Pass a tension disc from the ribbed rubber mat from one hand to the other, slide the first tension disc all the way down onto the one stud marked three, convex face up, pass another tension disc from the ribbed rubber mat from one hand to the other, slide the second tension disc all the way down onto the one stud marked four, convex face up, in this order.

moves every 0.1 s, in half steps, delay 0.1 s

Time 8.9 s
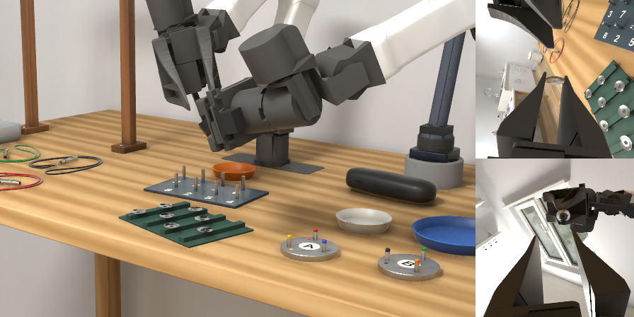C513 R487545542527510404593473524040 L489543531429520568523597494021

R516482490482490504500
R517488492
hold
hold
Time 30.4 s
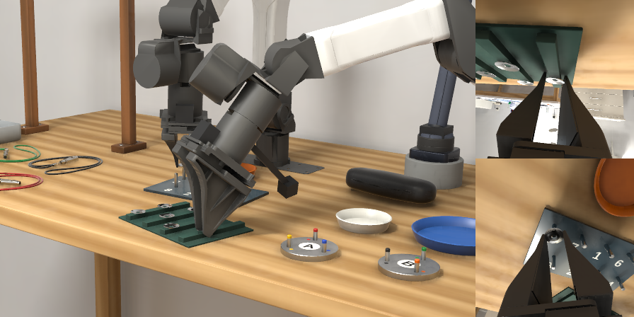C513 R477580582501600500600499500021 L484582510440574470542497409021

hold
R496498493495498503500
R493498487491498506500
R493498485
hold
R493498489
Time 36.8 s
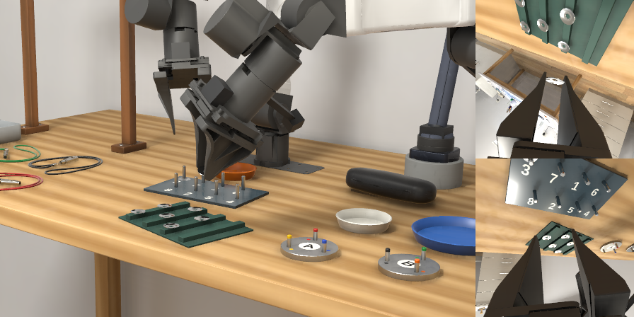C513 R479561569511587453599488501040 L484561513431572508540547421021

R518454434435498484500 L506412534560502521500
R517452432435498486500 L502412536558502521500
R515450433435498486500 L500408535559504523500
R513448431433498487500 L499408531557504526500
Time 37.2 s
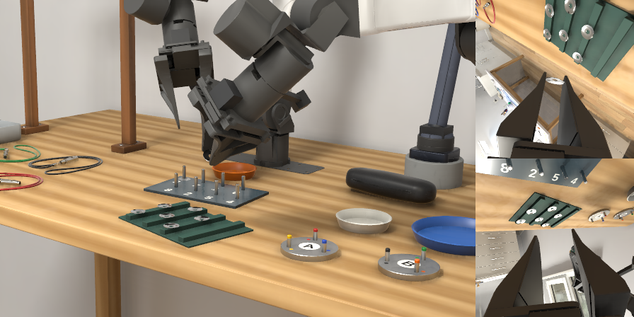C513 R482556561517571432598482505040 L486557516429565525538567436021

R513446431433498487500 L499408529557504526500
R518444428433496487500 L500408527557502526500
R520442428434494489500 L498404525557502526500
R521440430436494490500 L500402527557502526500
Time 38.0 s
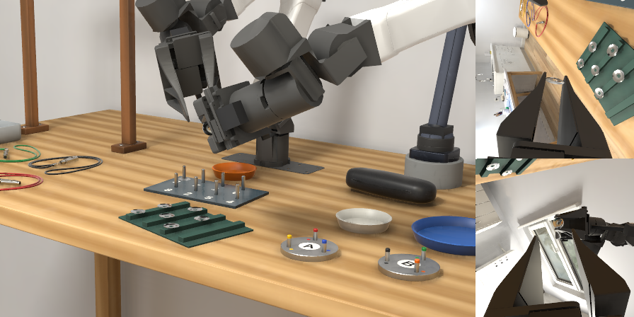C513 R486549546524528407595473516040 L486549523423538552531592477021

R497458443458502495500 L505406548553506525500
R500462449462502494500 L505402546547506526500
R505464458468502495500 L505398540539506526500
R506468466473502498500 L507396539531506526500
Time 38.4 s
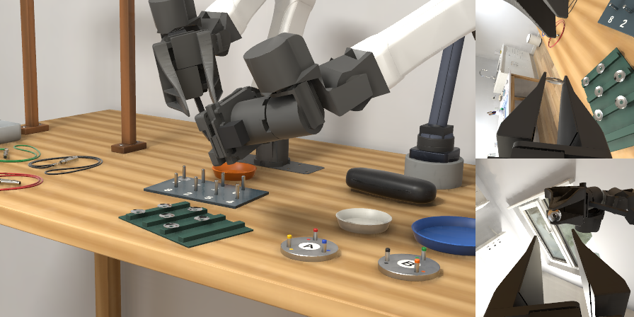C513 R487546539524512404594473520040 L486546528422522559528596500021

R502472475479502499500 L509402537524506523500
R499482480 L512416532517506521500
R499490486 L512430526
R500498490494502499500
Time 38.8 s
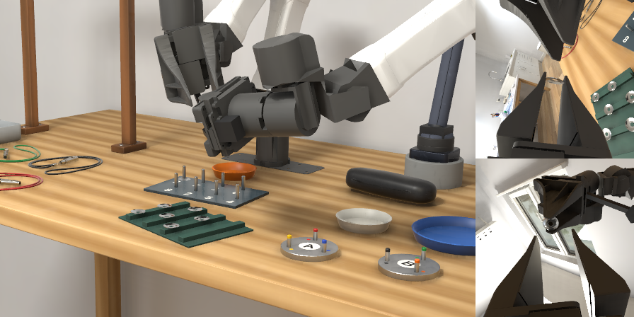C513 R487542535524503403594475523040 L485540531421511561522597511021

hold
hold
hold
R495508481502502500500 L511468514499504506500
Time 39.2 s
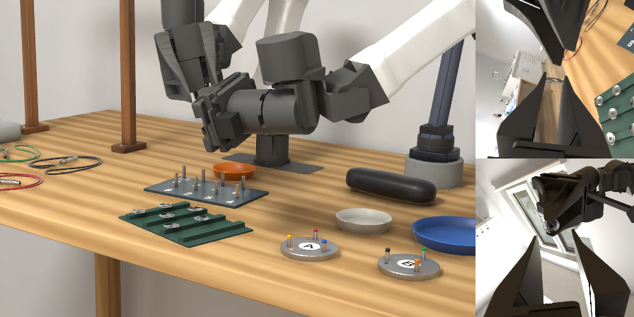C513 R487541535524500403594476524040 L485538531421509561520597513021

R491506463504500501500 L509480510499504504500
R491506451506498501500 L508482508
R490500447505500503500
R492498457
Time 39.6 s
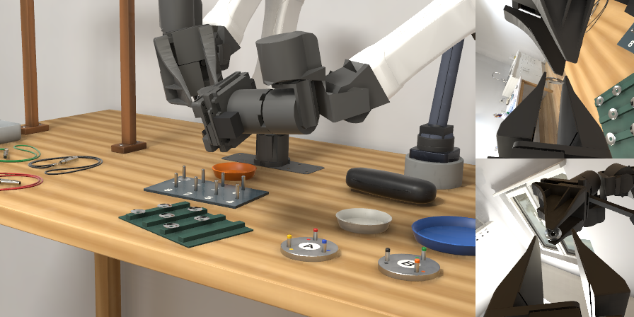C513 R487542531526502404594475525040 L485538531421509561520597513021

R497506468
R495510479
hold
hold
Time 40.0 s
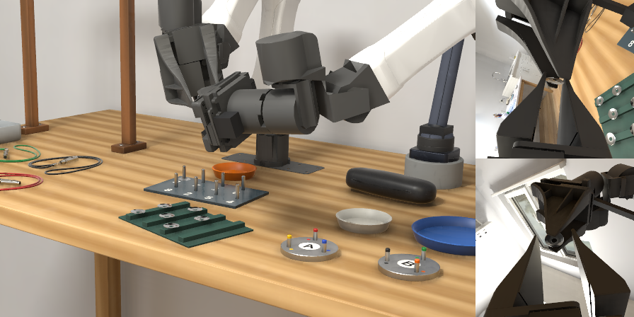C513 R488542527526502404594476525040 L485539531421509561520597513021

hold
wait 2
R494502493502502500489
R497502495502500500478
R497502497
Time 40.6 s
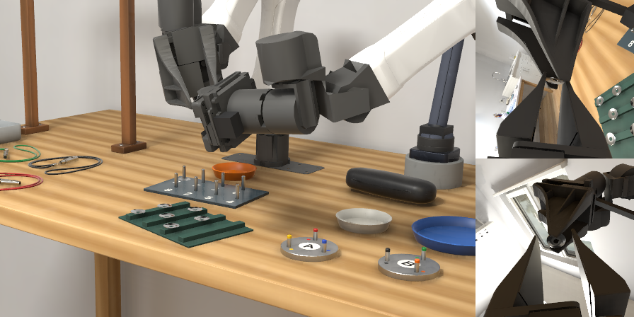C513 R487542527526503403594476524033 L485539531421509561520597513021

L509480510501504504500
R493502496500502502494
R493502496500502502494
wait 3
L509480512501504504514
hold
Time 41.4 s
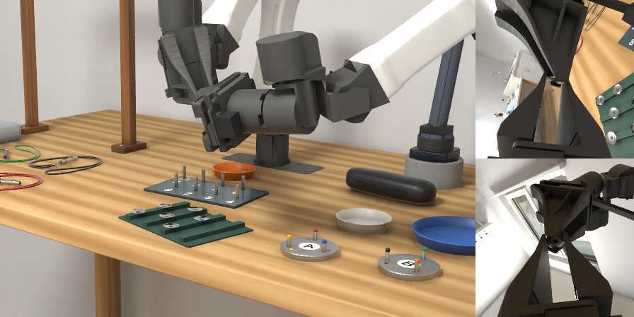C513 R488542527527502404594475525021 L485539531421509560520597512020

hold
hold
R494504508502502501500 L510478498501504504506
R495508530506500501500 L512478473499502504500
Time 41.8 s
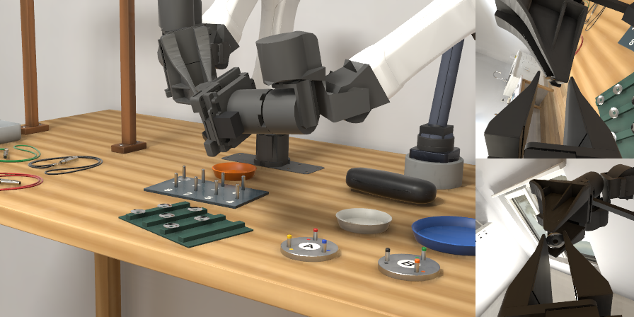C513 R488542527527502404594475525020 L485539531421509560520597512034

R493506541511500502500 L525472447494502501500
R488498546516504507500 L545460426487502499500
R497498542523502511500 L560456412480502494500
R514506534532498513500 L571448418475504489500
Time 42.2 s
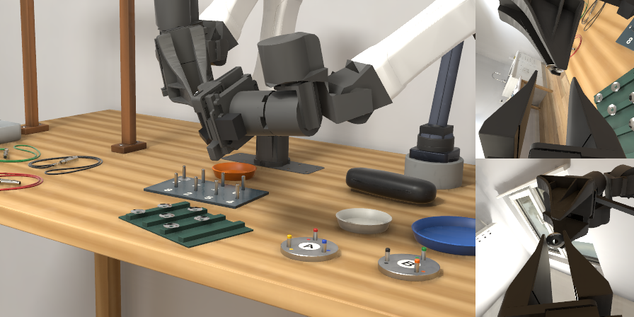C513 R485542530524505403595476522020 L486540527421510561521597512040

R521514530540494513500 L577440435473508490500
R524524533548496513500 L582444454471510488500
R525542537556498512500 L586460464474512485500
R524558542562498510500 L588478465478510483500
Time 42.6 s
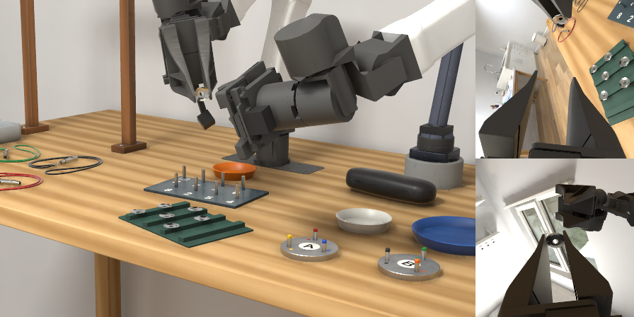C513 R487541534524519405596480521020 L494537513421521557528596503040

R521566545566500509500 L583486467484510483500
R519564547568500511500 L573486471487508487500
R517564545569500513500 L559478480
R515564548569502513500 L543470492
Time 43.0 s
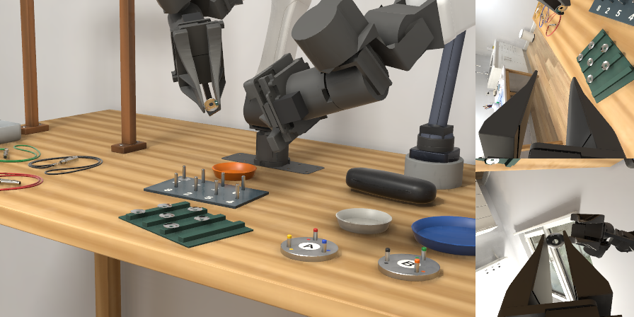C513 R490546537524542412596480517020 L503538507425533557536593494040

R514562550569502515500 L531464499
R512558551567502515500
R509552549567504515500 L517454502
R509548547565506516500
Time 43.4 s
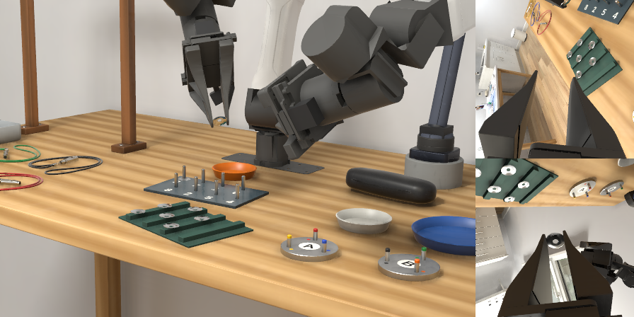C513 R493553541522565428597481512020 L507540506427537558541591493040

R511548547565506516500
R510546545563506516500
R510546545563506516500
R508546541563506516500
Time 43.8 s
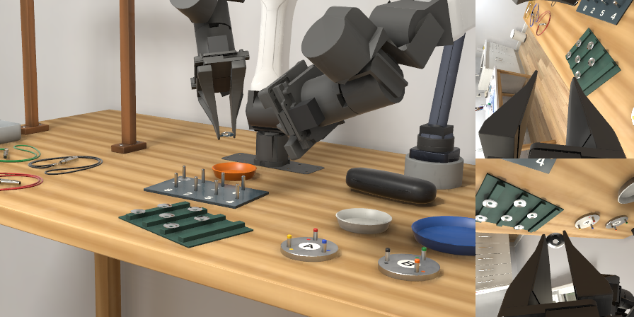C513 R496559544517583447598485508020 L507540506428537558541591492040

R507544539564506518500
R509546537562506519500
R509546537558506519500
R506548536552506519500
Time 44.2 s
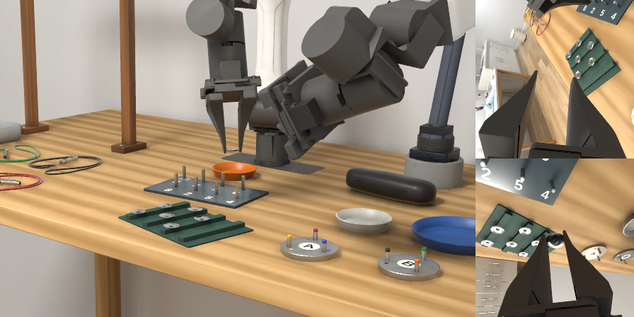C513 R498566548512595471599489505020 L507540506428537558541591492040

R503544530545506516500
R500536525536506514500
R497526515
R496514509516504509500
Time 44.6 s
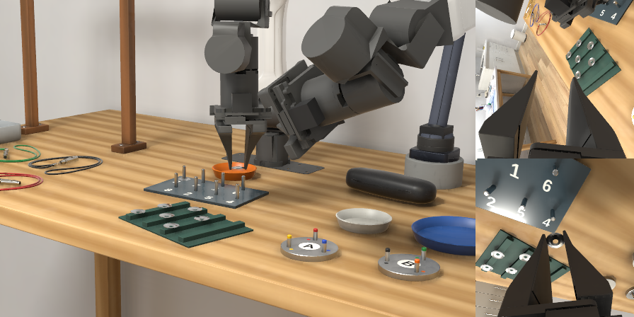C513 R500574552506600493600494503020 L507540506428537558541591492040

hold
hold
hold
R498500499
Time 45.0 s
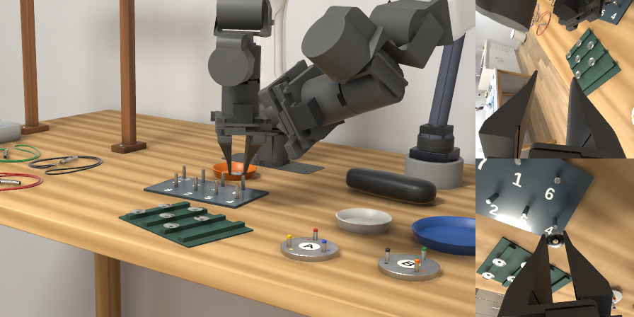C513 R500575553503600498600497501020 L507540506427537558541591492040

hold
R499510502
R499524506507502503500
R500534510509502502500
R501540512
R501540512
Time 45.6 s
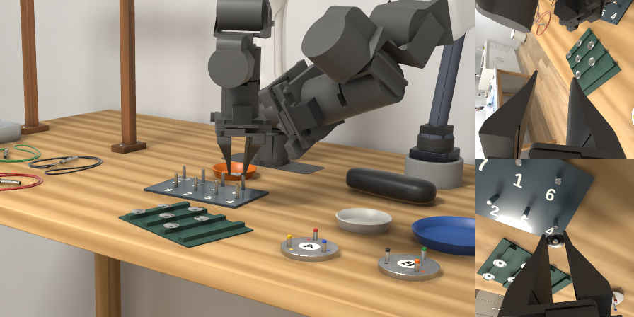C513 R500576553503600499600497501020 L507540506427537558541591492040

R499534506
R498526500
R498522499
hold
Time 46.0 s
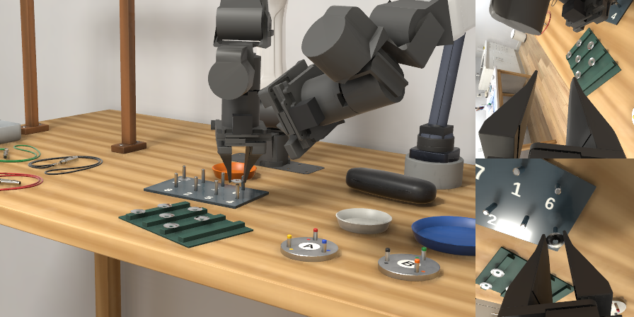C513 R500579554503600500600497501020 L507540506427537558540591492040

hold
hold
R499524504509500502500
R501532506511500502500
R502532508
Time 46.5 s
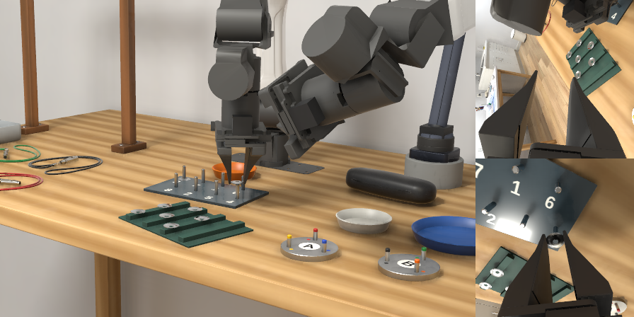C513 R500580554503600501600497501020 L507540506427537558540591492040

hold
hold
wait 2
R500524502504500501500
R500530502504500499500
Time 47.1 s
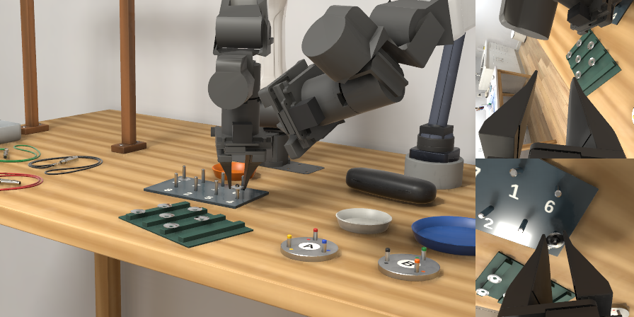C513 R500581554504600503600496501020 L507540506427537558540591492040

R503536503
R503540503
R501540504
R501538504
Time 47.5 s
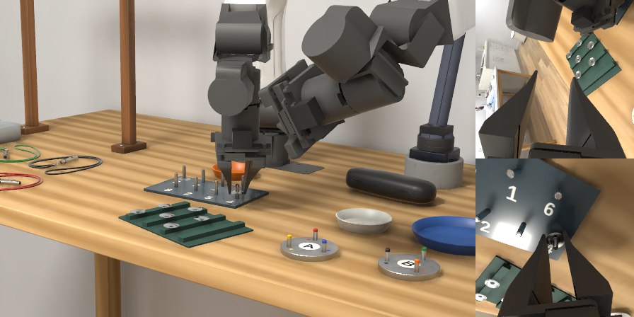C513 R500584554504600503600496501020 L507540506427537558540591492040

hold
R501526504
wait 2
R501526504502500500510
hold
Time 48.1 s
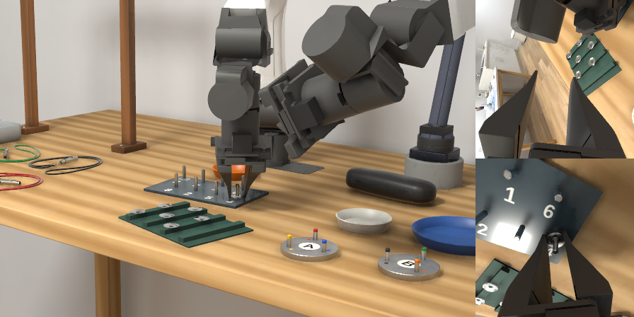C513 R500585554504600503600496501020 L507540506427537558540591492040

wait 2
R498506500500500502500
R495472497497500503500
R495442495495500503500
R495416495
R494394493493500504509
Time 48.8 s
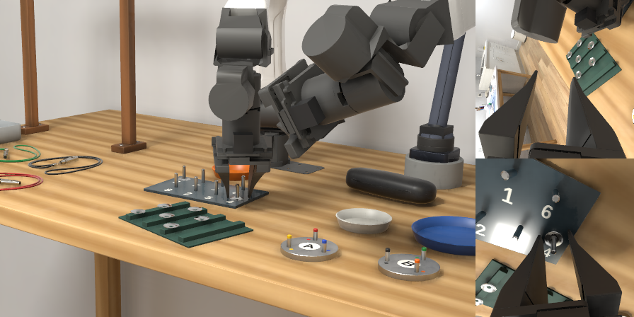C513 R500585555505600504600495501030 L507540506427537558540591492040

R497386497
R500396508
R502414518
R501434520
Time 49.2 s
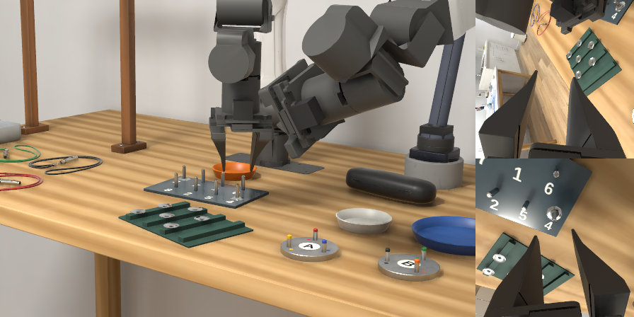C513 R500572552503600498600497501039 L507540506427537558540591492040

hold
hold
hold
hold
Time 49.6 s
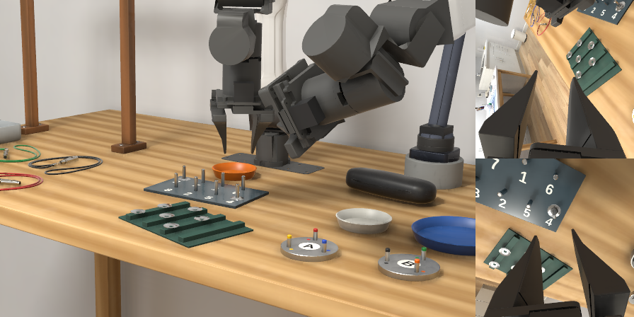C513 R500566554504600501600496501039 L507540506427537558540591492040

hold
hold
hold
hold
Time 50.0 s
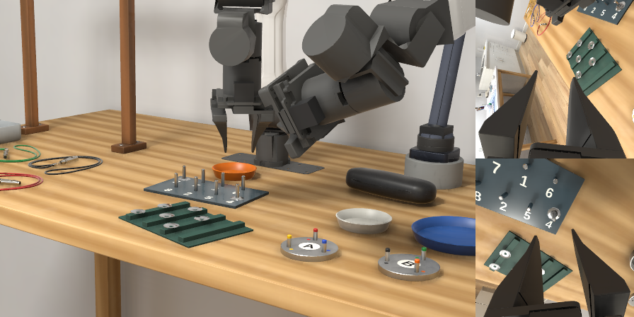C513 R500566554505600503600495501039 L507540506427537558540591492040

hold
hold
hold
hold
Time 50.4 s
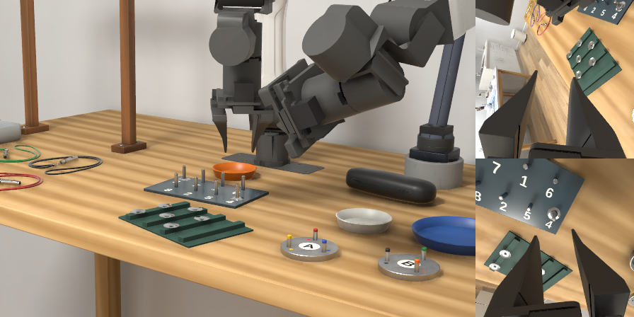C513 R500566554505600503600495501039 L507540506427537558540591492040

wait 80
L511458502
hold
hold
hold
hold
hold
hold
hold
hold
hold
hold
hold
hold
hold
hold
hold
hold
hold
hold
hold
hold
hold
hold
hold
hold
hold
hold
hold
hold
hold
hold
hold
hold
hold
hold
hold
hold
hold
hold
hold
hold
hold
hold
hold
hold
hold
hold
hold
hold
hold
hold
hold
hold
hold
hold
hold
hold
hold
hold
hold
hold
hold
done
